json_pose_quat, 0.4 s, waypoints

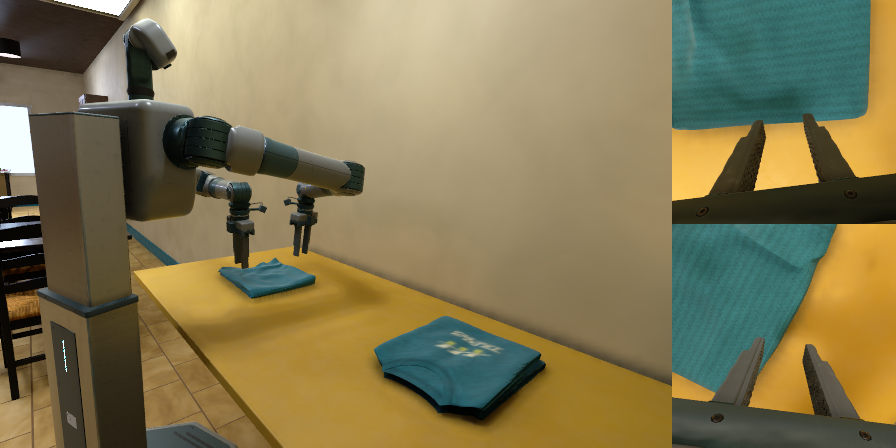R 628 -125 901, -3 9 -100, 100 -2 -3, 47. L 376 -41 901, 7 5 -100, -34 -94 -7, 46. Base. Camera -561 -966 1293, 85 49 -18, 50 -86 3
{"right": {"position": [0.628, -0.125, 0.901], "rotation": [0.040, -0.713, -0.699, -0.021], "gripper": 0.047}, "left": {"position": [0.376, -0.041, 0.901], "rotation": [0.031, -0.983, 0.176, -0.032], "gripper": 0.046}, "base": [0.000, 0.000, 0.000]}

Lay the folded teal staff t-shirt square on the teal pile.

{"right": {"position": [0.609, -0.160, 0.896], "rotation": [0.042, -0.578, -0.814, -0.033]}, "left": {"position": [0.361, -0.085, 0.895], "rotation": [0.040, -0.983, 0.176, -0.038], "gripper": 0.049}}
